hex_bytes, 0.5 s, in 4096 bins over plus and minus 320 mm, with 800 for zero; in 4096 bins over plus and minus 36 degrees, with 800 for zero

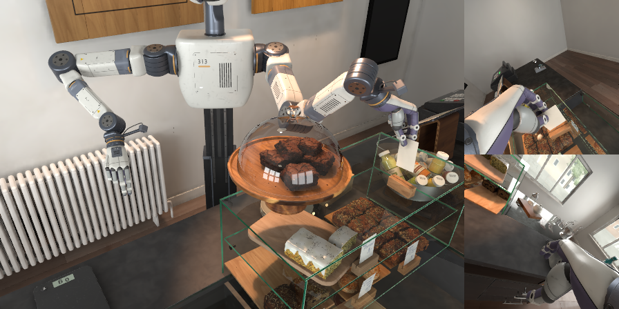R -370 747 1058, 5 98 -17, 28 -17 -95, 78, tips 15 0 125, 24 93 125, 7 93 126, -10 40 66, -21 39 59. L 451 480 873, 21 95 -22, -90 10 -43, 0, tips 16 -42 124, 24 -55 126, 6 -54 126, -10 -42 58, -21 -41 53. Base. Camera 929, -1 51 86, 100 1 0

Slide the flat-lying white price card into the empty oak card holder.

800800800800800800308800800800800800800800800800800800800800800800800800800800800800FFF7FB7F97F88008008007FC8097FF800800800800800800800800800
